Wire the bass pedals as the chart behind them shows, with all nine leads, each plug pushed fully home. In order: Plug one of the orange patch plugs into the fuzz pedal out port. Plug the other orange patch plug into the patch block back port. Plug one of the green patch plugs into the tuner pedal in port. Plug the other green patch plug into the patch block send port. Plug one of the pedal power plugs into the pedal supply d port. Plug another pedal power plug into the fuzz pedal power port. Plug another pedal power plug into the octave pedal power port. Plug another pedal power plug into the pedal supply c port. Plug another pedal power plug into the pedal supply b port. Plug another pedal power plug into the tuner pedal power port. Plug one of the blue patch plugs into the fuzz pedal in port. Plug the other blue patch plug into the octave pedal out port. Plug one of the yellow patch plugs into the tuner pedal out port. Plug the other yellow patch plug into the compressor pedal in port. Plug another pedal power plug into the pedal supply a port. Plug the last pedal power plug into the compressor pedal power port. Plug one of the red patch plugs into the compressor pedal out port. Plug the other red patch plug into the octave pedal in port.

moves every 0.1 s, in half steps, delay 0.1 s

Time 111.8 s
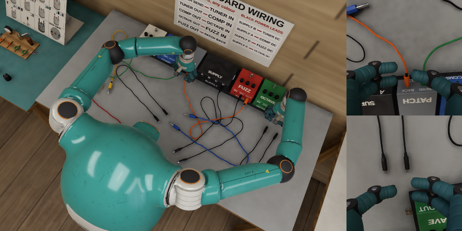C566 R627796378500600500420500560020t500481630i512518630m488518631e600737308 L524788429500600500419500559020t500519630i512482631m488482631e450737424

hold
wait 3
R498502501
hold
hold
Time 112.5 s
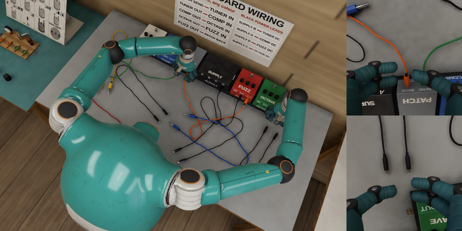C566 R627796378500600500420500560020t500481630i512518630m488518631e600737308 L524788429500600500419500559020t500519630i512482631m488482631e450737424

hold
R486514492500496500500
R472530484501492502500
R470552480501490502500
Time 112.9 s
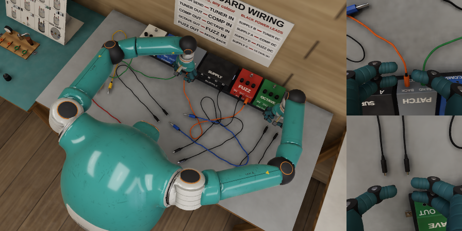C566 R625799377500600500419500559020t500481630i512518630m488518631e600737307 L524788429500600500419500559020t500519630i512482631m488482631e450737424

R475566484500490500500
R483568491
R494558497
R502544496
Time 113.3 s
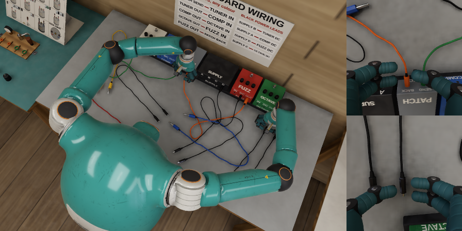C566 R620812375500600500416500554020t500481630i512518630m488518631e600743303 L524788429500600500419500559020t500519630i512482631m488482631e450737424

R502532496
R503516498
R502506499
Rt500501500
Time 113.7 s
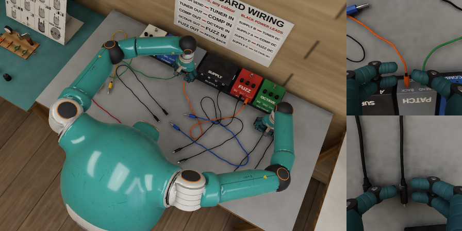C566 R621817374500600500416500554019t500481629i512517630m488518630e599746303 L524788429500600500419500559020t500519630i512482631m488482631e450737424

hold
Rt500504501i500496501m500496501
Rt500505501
Ri500496500m500495500
Rt500503500i500495500m500495500
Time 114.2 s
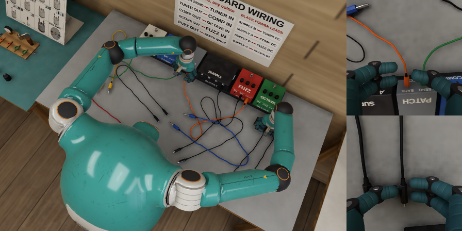C566 R621817374500600500416500554014t500484629i512515630m488516630e599746303 L524788429500600500419500559020t500519630i512482631m488482631e450737424

Rt500503500i500495500m500495500
Rm500495500
Rt500499500i500499500m500499500
Rt500502498i500498499m500498499
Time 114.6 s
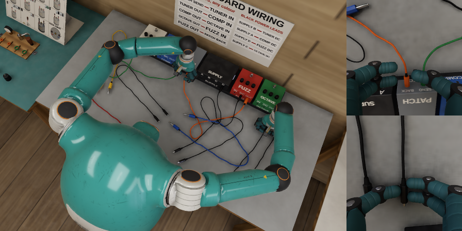C566 R621817374500600500416500554007t500486630i512511630m488511631e599746303 L524788429500600500419500559020t500519630i512482631m488482631e450737424

Rt500505496i500496497m500496497
Rt500506496
R501502497t500507497i500495498m500495498
R502488499
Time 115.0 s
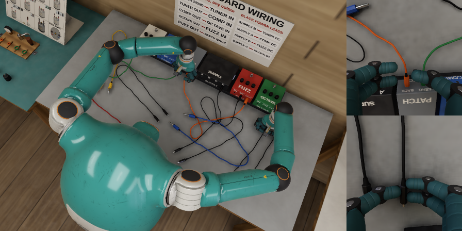C566 R621817374500600500416500554006t500487628i512510629m488510629e599746303 L524788429500600500419500559020t500519630i512482631m488482631e450737424

R502468499
R498442501t500504499i500496499m500497499e507466496
R494426501500498500500
R475428512500492500500t500504498
